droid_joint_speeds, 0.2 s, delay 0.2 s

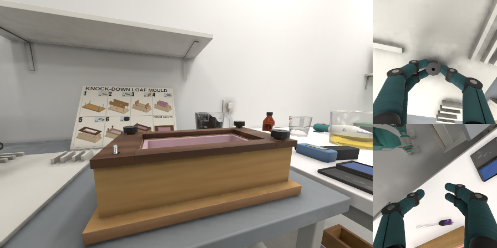R joints 120 124 -78 139 -63 96 -125, 268 -366 189, 1 0 -100, 98 -21 1, 40, tips 0 -29 145, 12 28 146, -12 28 147. L joints 76 107 -74 103 -78 70 45, 399 507 29, 0 1 -100, 86 52 0, 21, tips 0 18 144, 12 -20 146, -12 -19 146. Torso joints 437. Base. Head 7 9. Camera 196 11 174, 98 11 -15, 12 -99 0

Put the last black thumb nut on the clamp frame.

[-0.19, -0.80, -0.01, -0.53, -0.21, -0.16, -0.17, 0.68, 0.000, 0.000, 0.000, 0.000, 0.000, 0.000, 0.000, 0.000, 0.000, 0.20, 0.09, 0.24, 0.20, 0.07, 0.38, 0.26, 0.96, 0.000, 0.000, 0.000, 0.000, -0.006, 0.004, 0.000, 0.000, 0.000, 0.000, 0.000, 0.000, 0.00, 0.00, 0.00]
